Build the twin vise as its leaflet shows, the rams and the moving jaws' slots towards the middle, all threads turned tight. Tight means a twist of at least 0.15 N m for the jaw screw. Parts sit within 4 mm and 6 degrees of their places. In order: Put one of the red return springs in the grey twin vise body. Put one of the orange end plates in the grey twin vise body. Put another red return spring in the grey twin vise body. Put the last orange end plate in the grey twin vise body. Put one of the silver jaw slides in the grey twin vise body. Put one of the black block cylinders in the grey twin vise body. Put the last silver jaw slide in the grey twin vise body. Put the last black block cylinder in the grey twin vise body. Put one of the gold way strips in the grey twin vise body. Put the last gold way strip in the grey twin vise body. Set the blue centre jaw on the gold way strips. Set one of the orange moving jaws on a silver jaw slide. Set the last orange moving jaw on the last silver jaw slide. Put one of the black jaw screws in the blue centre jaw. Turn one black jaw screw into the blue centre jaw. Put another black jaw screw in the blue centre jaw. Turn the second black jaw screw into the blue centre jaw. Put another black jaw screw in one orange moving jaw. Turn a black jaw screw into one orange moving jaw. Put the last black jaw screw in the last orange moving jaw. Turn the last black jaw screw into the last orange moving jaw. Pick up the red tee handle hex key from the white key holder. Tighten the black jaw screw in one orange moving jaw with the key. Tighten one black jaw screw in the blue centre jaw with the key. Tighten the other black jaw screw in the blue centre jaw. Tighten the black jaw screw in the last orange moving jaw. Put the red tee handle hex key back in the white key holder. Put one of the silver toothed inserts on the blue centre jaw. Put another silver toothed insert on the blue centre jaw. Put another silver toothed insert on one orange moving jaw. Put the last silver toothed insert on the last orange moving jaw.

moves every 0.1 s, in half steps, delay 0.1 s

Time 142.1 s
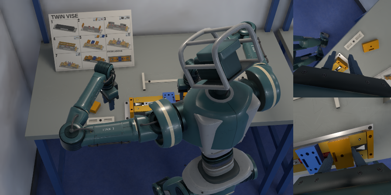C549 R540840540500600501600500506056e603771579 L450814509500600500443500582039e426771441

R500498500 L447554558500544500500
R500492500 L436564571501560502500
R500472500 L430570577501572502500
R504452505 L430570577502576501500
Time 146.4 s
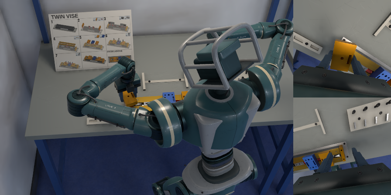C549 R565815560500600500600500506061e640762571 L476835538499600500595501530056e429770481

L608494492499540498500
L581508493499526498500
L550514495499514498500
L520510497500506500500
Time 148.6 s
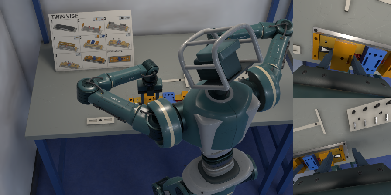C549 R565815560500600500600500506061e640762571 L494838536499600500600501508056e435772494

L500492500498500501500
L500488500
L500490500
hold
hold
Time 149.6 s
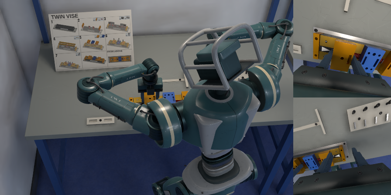C549 R565815560500600500600500506061e640762571 L495838537499600499600501507056e435771494

L500510500
L500510500
L500508500
L500506500
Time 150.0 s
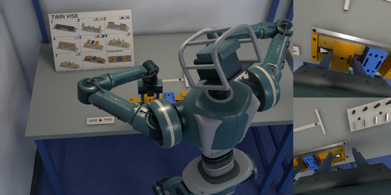C549 R565815560500600500600500506061e640762571 L495840537499600499600501507056e435773495

hold
L500502500
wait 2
R515516523500476500462 L500502500500500500510
R527534547500448500500 L500500500500500500505
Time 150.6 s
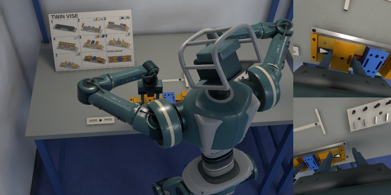C549 R565815560500600500600500508061e640762571 L495840537499600499600501507056e435773495

R537544560500422500500 L500498500
R538546564500406500500 L500490500
R538546562500400500500 L498466501500498500500
R538546562500398500500e527518484 L491440496500494500500
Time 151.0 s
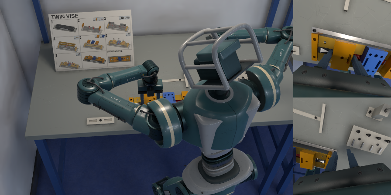C549 R574826575500600500571500570023e649771567 L494837537499600499600501508061e435771494

R540546564500396500500e521516486 L455434481500480500500
R540548562500400500500e521516486 L418442464498466501500
R533550551500418500500 L395456456498454499500e461488388
R523546539500440500500 L387464452500448500500
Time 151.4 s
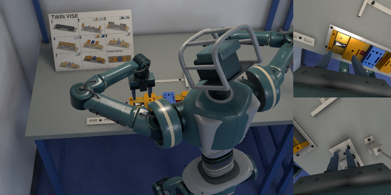C549 R582836588500600500509500600023e653774564 L479825530500600499595501530061e428767477

R512528520500468500500 L385470450500444500500
R504510505502488499500 L385472450500442500500
L383470451500440500500
L383472449499442502500
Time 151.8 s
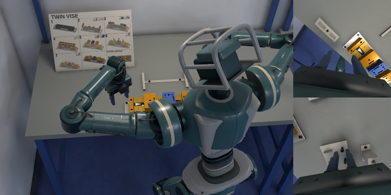C549 R583840591500600500493500600023e653775564 L455818519501600500574500567061e425769451

L385472450499446502500
L390474453501452502500
L409490462500464500500
L437504474498476501500
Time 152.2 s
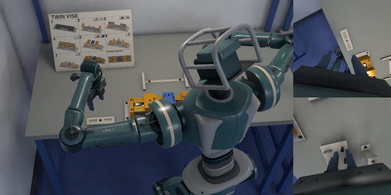C549 R583840591500600500494500600023e653775564 L432813509501600500546499589061e427773436

L467508486
hold
L498500501501500502500
hold
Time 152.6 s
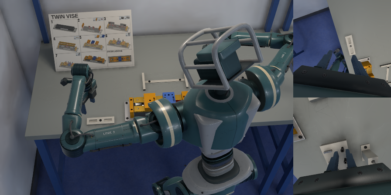C549 R583840591500600500494500600023e653775564 L428814507500600500542500591061e427774435

hold
R498504501501500502500
R495510504
R497514503
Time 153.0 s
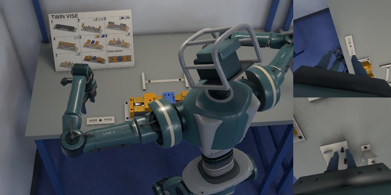C549 R583841591500600501494499600023e653775564 L428814507500600500542500591061e427774435

R498514501
R500512500
R500510500
hold
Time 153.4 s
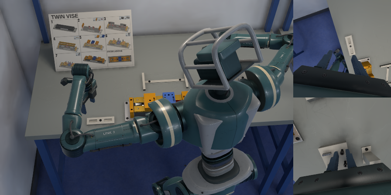C549 R583843591500600501494499600023e653776565 L428814507500600500542500591061e427774435

hold
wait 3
R502500499
hold
hold
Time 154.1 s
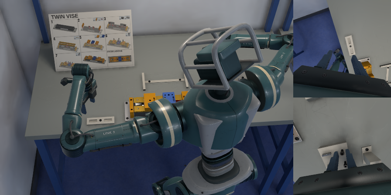C549 R583844591500600501494499600023e653776565 L428814507500600500542500591061e427774435

hold
R500500500501500502477
hold
hold
hold
